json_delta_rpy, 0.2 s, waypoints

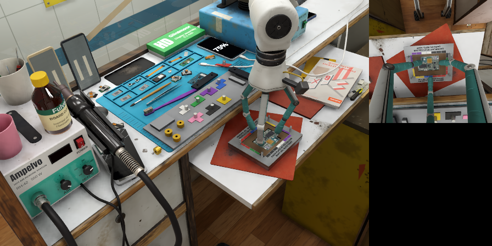R 582 -48 750, 0 0 -100, 56 83 0, 54, tips 0 -33 199, 29 17 199, -29 17 199. Base. Camera 235 498 1339, 57 -49 -65, -70 -71 -8

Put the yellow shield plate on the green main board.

{"arm": {"position": {"x": 5.7, "y": 1.1, "z": 26.8}, "grip": 0.19, "thumb": {"thumb_x": 0.0, "thumb_y": 12.0, "thumb_z": 0.0}, "index": {"index_x": -10.0, "index_y": -6.0, "index_z": 0.0}, "middle": {"middle_x": 10.0, "middle_y": -6.0, "middle_z": 0.0}}, "base": {"forward": 0.1, "left": -0.1, "turn_left": 0.0}}
